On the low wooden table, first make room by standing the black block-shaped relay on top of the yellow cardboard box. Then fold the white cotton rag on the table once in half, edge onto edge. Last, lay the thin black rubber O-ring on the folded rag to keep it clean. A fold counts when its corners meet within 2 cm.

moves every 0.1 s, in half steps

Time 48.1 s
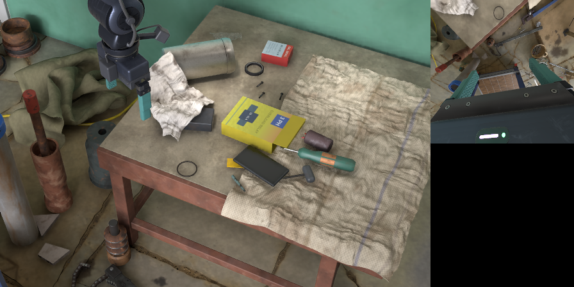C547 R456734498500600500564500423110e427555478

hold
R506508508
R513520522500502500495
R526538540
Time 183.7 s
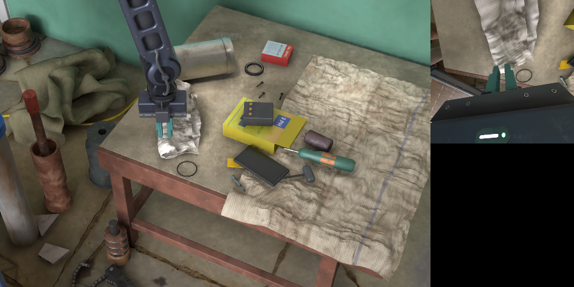C547 R470795535500600500600500501012e436617520

R499490613
R500496618
R500498618
R500498618
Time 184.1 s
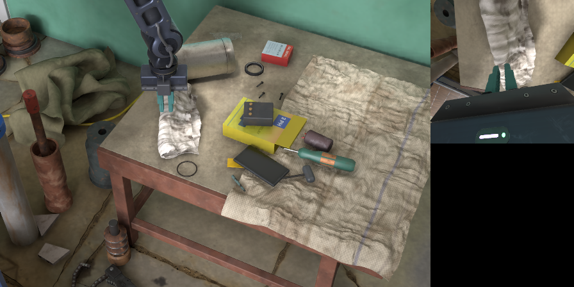C547 R470794556499600500600501501012e425621531

R499502613
R499508603e449548546
R500528576e465558534
R499550544
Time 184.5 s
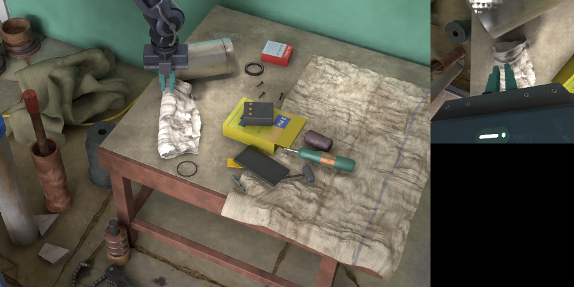C547 R470795575499600500600501501012e416629540

R502560516
R503556500
R501544492
R501532492
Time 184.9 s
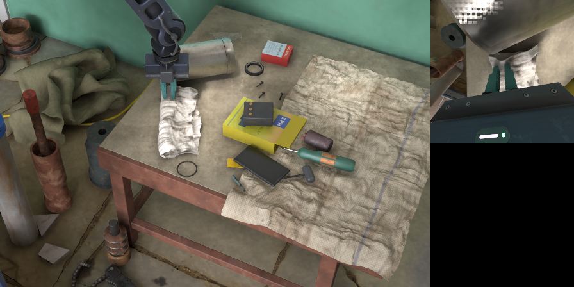C547 R470806577500600500600500501012e417640540

R501518494
hold
R500502500
hold
hold
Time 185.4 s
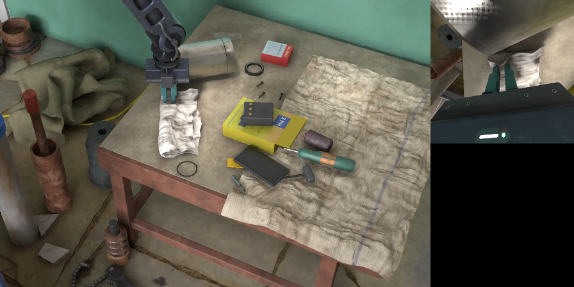C547 R470808576500600500600500501012e417642540

R500478500
R500454497500500500503
R505426487
R510420469500502500504
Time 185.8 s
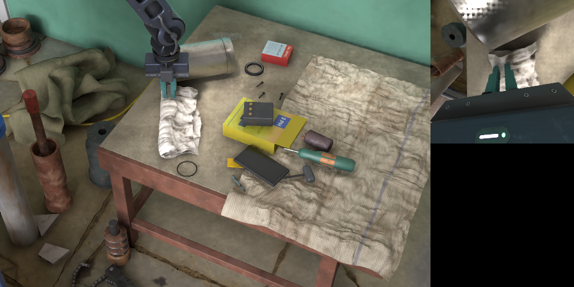C547 R470801575500600500600500501012e417635539

R522436433
R532462399500504500506e545440456
R539486375
R541496371498504501500
